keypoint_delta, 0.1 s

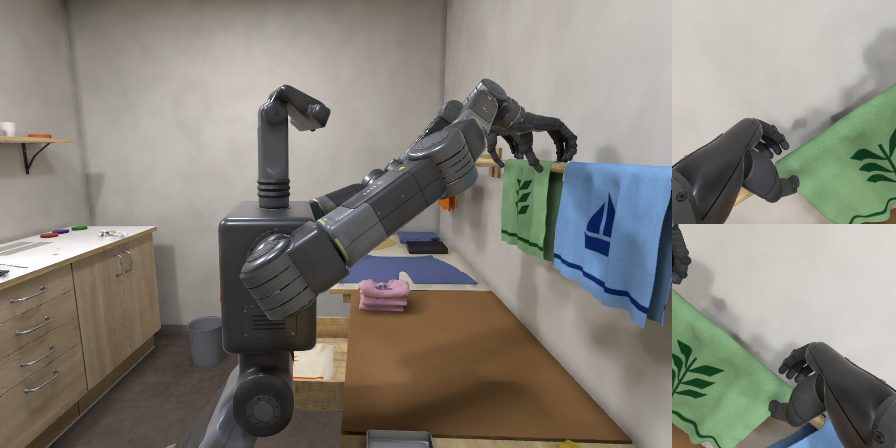R 500 27 951, 40 91 4, 91 -41 9, 41, tips 15 18 124, 21 75 125, 4 75 125, -12 75 121, -28 77 109. L 515 27 1205, 41 91 -2, -91 41 6, 41, tips 15 -19 124, 21 -75 125, 4 -75 125, -13 -76 122, -28 -77 109. Base. Camera 1390, 0 18 98, 100 1 0

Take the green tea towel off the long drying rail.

R502504501496503499504499499t500500500i500500500m500500500r500500500l500499500 L502504500503499500495502500t500500500i500500500m500500500r500500500l500500500 B500500500
